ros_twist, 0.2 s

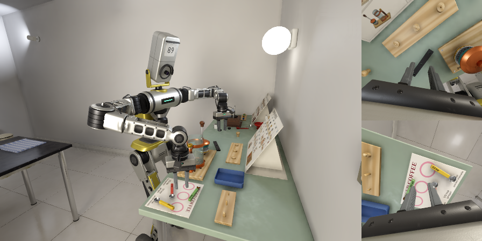R 431 -313 885, 0 1 -100, -70 -71 0, 31. L 341 259 943, 0 1 -100, -55 -83 0, 35. Base. Camera 819 -798 1314, -59 76 -26, 80 60 -5

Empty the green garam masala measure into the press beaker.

right_twist: {linear: {x: 0.046, y: 0.102, z: 0.011}, angular: {x: -0.02, y: 0.00, z: -1.52}}
right_gripper: {position: 0.034}
left_twist: {linear: {x: 0.000, y: 0.000, z: 0.000}, angular: {x: 0.00, y: 0.00, z: 0.00}}
left_gripper: {position: 0.035}
cmd_vel: {linear: {x: 0.000, y: 0.000}, angular: {z: 0.00}}
